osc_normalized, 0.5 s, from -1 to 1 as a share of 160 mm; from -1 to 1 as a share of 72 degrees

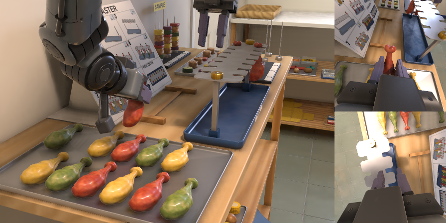R 251 -73 210, -4 34 -94, 99 10 0, 33. L 331 130 127, 8 -85 -52, -100 -7 -4, 31. Base. Camera -89 808 397, 43 -83 -36, -89 -46 0

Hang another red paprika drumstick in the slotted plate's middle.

[0.125, 0.730, 0.035, 0.000, 0.000, 0.000, 0.30, -0.323, -0.084, 0.218, -0.384, -0.045, -0.003, 0.41, 0.000, 0.000, 0.000]
